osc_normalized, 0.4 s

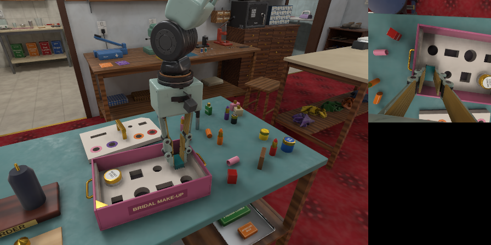R 700 513 54, 0 0 -100, 10 99 0, 28. Camera 228 739 478, 76 -41 -50, -47 -88 0

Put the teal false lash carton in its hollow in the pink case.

[0.000, 0.000, 0.000, -0.008, 0.011, 0.000, 0.51]
